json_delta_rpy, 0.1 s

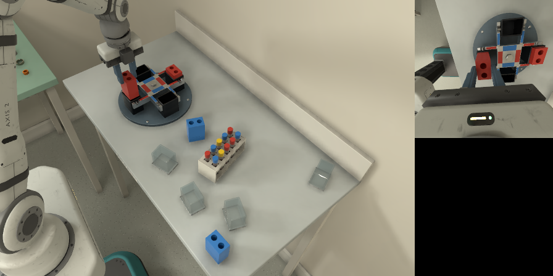R 438 337 143, 0 0 -100, 100 10 0, 32. Base. Camera 230 -432 818, 33 52 -79, 85 -53 1

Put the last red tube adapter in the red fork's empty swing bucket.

{"arm": {"position": {"x": 0.1, "y": -0.4, "z": -2.3}, "grip": 0.21}}
